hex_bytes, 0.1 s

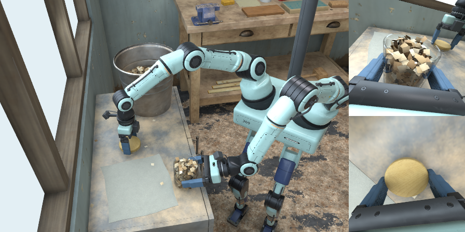R -211 925 930, 0 100 0, 16 0 99, 88. L 14 894 741, -98 21 3, 2 -2 100, 90. Camera 1748, -2 64 77, 100 3 0

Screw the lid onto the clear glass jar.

7FF8037BA8008008002AA800800800800800800265
